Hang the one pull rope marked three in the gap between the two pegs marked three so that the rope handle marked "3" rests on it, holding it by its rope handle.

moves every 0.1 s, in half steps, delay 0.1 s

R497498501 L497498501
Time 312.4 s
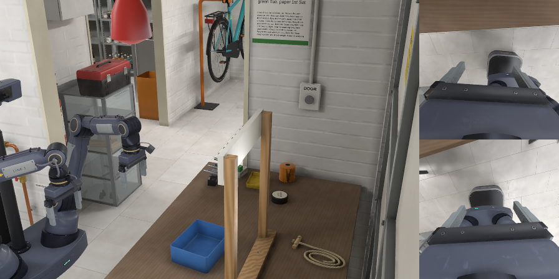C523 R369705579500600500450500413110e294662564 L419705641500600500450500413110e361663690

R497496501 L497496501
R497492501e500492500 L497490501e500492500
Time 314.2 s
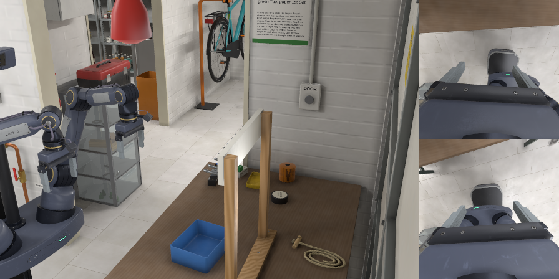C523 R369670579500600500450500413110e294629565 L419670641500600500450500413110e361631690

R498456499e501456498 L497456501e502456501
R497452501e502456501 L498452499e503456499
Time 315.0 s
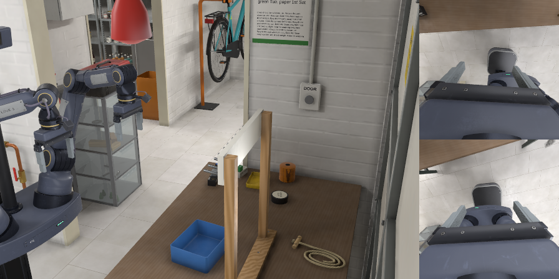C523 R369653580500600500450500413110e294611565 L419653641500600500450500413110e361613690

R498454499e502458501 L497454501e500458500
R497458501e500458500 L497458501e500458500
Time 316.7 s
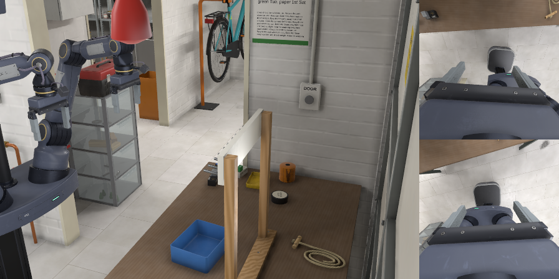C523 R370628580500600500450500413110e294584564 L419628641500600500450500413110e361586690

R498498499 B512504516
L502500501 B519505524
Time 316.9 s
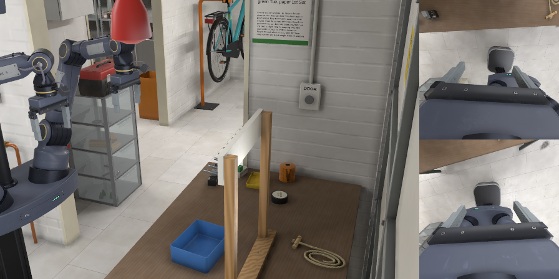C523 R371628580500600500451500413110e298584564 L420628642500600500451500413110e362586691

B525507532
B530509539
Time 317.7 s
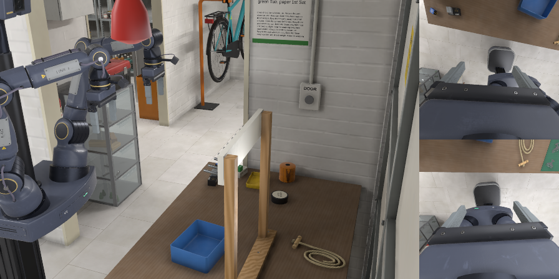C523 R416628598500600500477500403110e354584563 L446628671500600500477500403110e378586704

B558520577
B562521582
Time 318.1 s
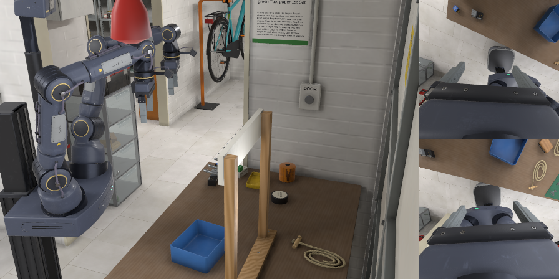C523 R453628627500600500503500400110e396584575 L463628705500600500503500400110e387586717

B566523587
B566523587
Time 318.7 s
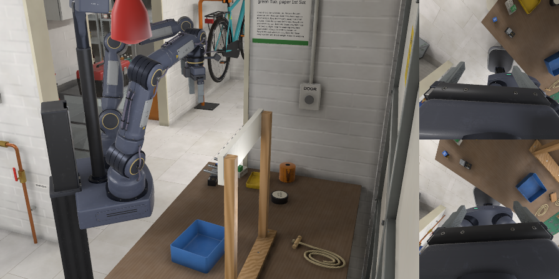C523 R489628682500600500540500408110e456584612 L469628758500600500540500408110e395586741

B559520577
B556518573
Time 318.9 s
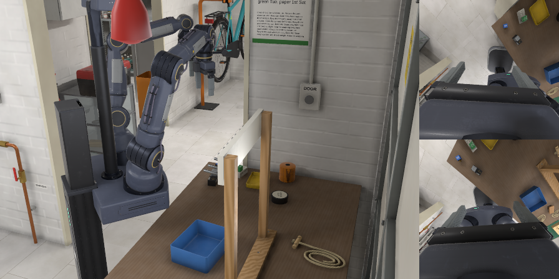C523 R496628701500600500550500413110e470584628 L468628775500600500550500413110e395586749

B553517570
B549516565
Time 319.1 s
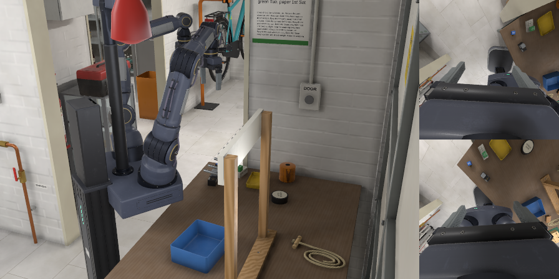C523 R499628714500600500556500417110e482584644 L465628786500600500557500418110e395586756

B544514558
B540512552
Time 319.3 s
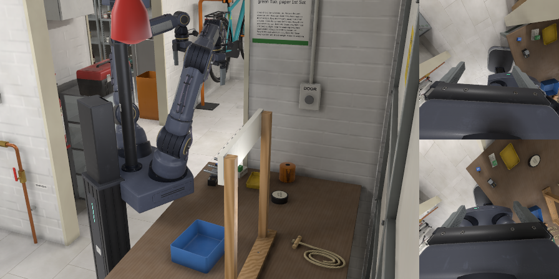C523 R502628734500600500565500424110e491584657 L460628801500600500565500424110e394586762

B535511546
B530509539
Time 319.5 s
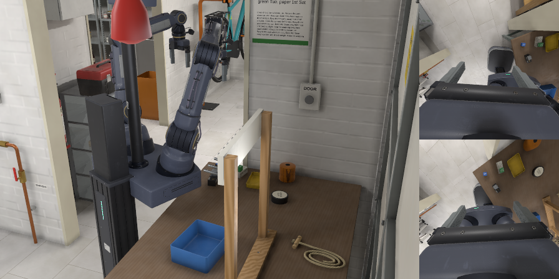C523 R502628743500600500569500428110e497584669 L457628808500600500569500428110e393586767

B524507532
B518505524
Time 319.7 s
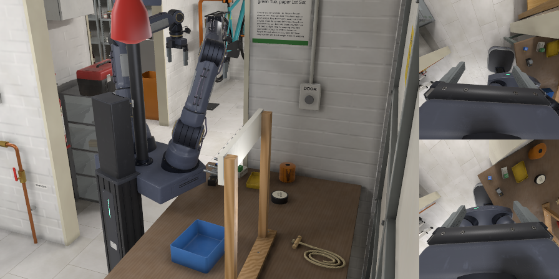C523 R502628753500600500573500432110e500584677 L454628816500600500573500432110e392586770

B512504516
B506502507
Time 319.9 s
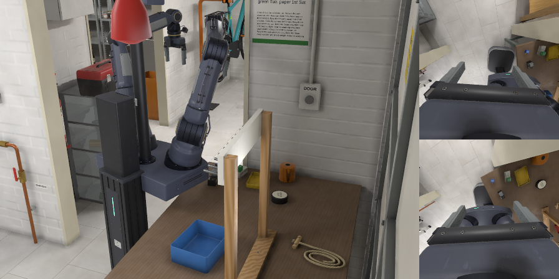C523 R502628758500600500575500434110e502584682 L452628819500600500575500434110e391586772

hold
hold
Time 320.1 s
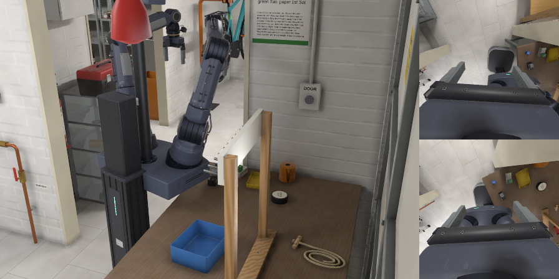C523 R502628760500600500576500435110e503584683 L451628821500600500576500435110e391586772

hold
hold
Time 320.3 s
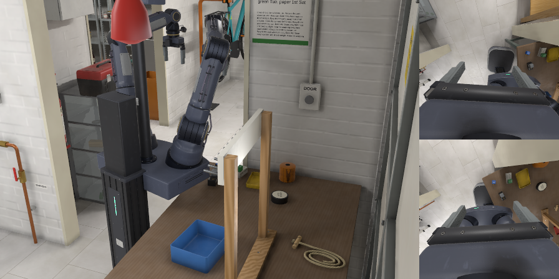C523 R502628759500600500576500435110e503584683 L451628820500600500576500435110e392586772

hold
hold
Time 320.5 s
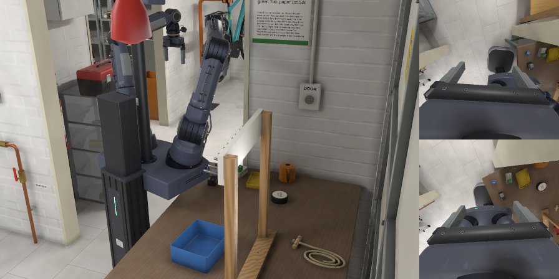C523 R502628760500600500576500435110e503584683 L451628820500600500576500435110e392586772

hold
R506508485500500500486
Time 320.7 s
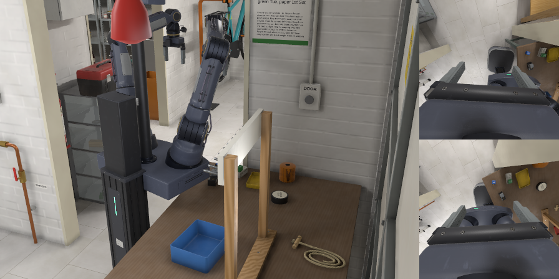C523 R502628760500600500576500435110e503584683 L451628820500600500576500435110e392586772

R514516471500502500500
R522526455
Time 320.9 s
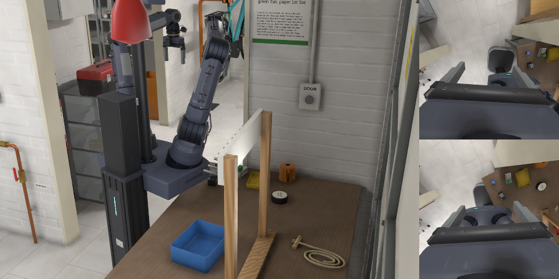C523 R503630757500600500575500434110e503584680 L451628820500600500576500435110e392586772

R529534443502504501500
R537544429502504501500
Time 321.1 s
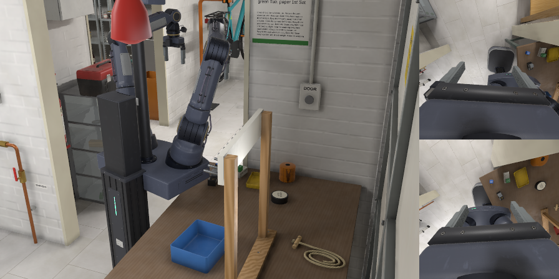C523 R506633752500600500575500433096e502584674 L451628820500600500576500435110e392586772

R543550420500506500500
R544554417499508502500
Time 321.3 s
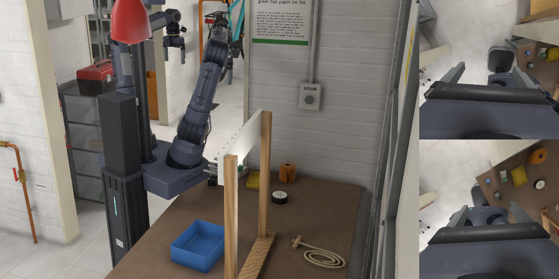C523 R511639744499600500573501432096e501585666 L451628820500600500576500435110e392586772

R546556413501510503500
R547554411501512503500
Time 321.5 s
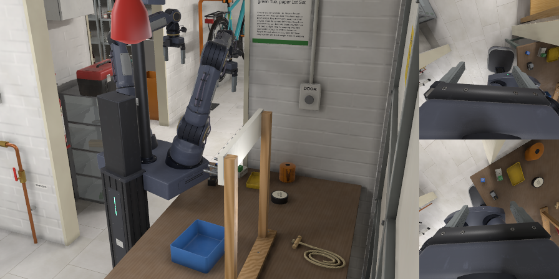C523 R516645735498600501571502429096e499586658 L451628820500600500576500435110e392586772

R546552413499512502500
R546554413499514502500
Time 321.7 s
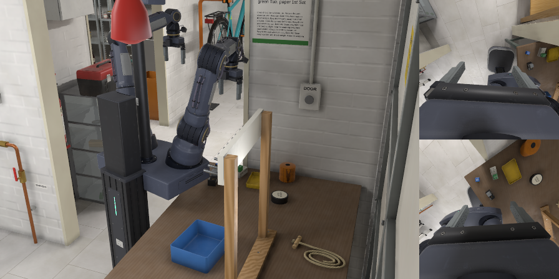C523 R521650726497600501568503426096e496587652 L451628820500600500576500435110e392586772

R546554413501518503500
R546552413503522503500
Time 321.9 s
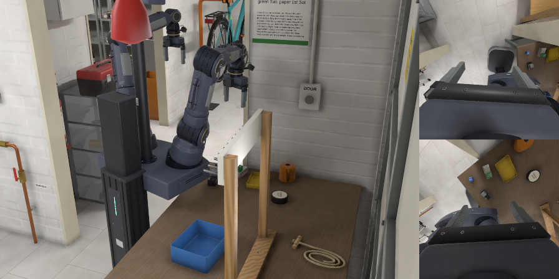C523 R527658715496600502561504421096e493588647 L451628820500600500576500435110e392586772

R549552412502526505500
R548550414499532506500
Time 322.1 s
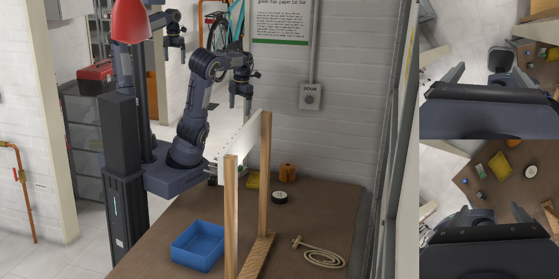C523 R532663706494600503553506415096e489588643 L451628820500600500576500435110e392586772

R548548414499534506500
R547548411499536506500
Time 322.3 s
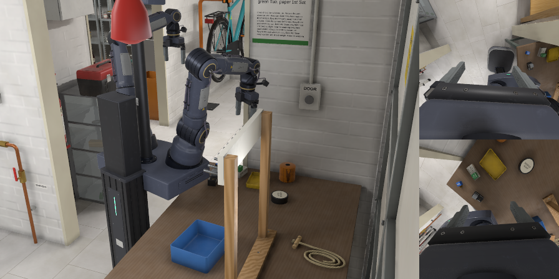C523 R536667699492600504544507411096e487588643 L451628820500600500576500435110e392586772

R544550412499536506500
R544552412499536508500
